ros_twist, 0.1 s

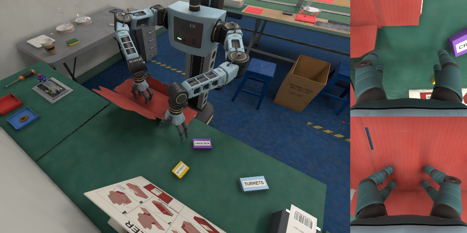R 513 -47 817, 0 0 -100, 0 100 0, 60, tips 19 -38 131, 19 39 131, -19 37 131, -19 -37 131. L 624 247 847, 14 0 -99, 2 100 0, 112, tips 18 66 131, 19 -65 131, -19 -66 131, -19 66 131. Base. Camera 968 497 1489, -51 -36 -78, -56 83 -1

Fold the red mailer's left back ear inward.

right_twist: {linear: {x: 0.000, y: 0.000, z: 0.000}, angular: {x: 0.00, y: 0.00, z: 0.00}}
right_gripper: {position: 0.063}
right_thumb: {thumb_x: 0.000, thumb_y: 0.000, thumb_z: 0.000}
right_index: {index_x: 0.000, index_y: -0.010, index_z: 0.002}
right_middle: {middle_x: 0.000, middle_y: 0.000, middle_z: 0.000}
right_ring: {ring_x: 0.000, ring_y: 0.000, ring_z: 0.000}
left_twist: {linear: {x: -0.168, y: -0.005, z: -0.003}, angular: {x: 0.00, y: 0.38, z: 0.01}}
left_gripper: {position: 0.112}
left_thumb: {thumb_x: 0.000, thumb_y: 0.000, thumb_z: 0.000}
left_index: {index_x: 0.000, index_y: 0.000, index_z: 0.000}
left_middle: {middle_x: 0.000, middle_y: 0.000, middle_z: 0.000}
left_ring: {ring_x: 0.000, ring_y: 0.000, ring_z: 0.000}
cmd_vel: {linear: {x: 0.000, y: 0.000}, angular: {z: 0.00}}
